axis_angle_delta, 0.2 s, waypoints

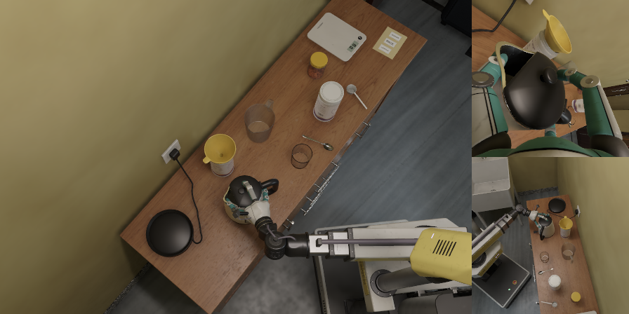R 319 592 205, 90 29 -34, 41 -84 36, 107, tips 0 -79 146, 17 10 147, -73 42 145. Camera -104 641 1721, 34 -2 -94, -10 -99 -2

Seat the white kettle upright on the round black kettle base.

position: 0.0 -0.1 0.0; rotation: 0.99 -0.11 -0.01 0.1; gripper: 10.1; thumb: 0.0 0.2 0.1; index: -0.5 -0.3 0.0; middle: 0.0 0.0 0.0
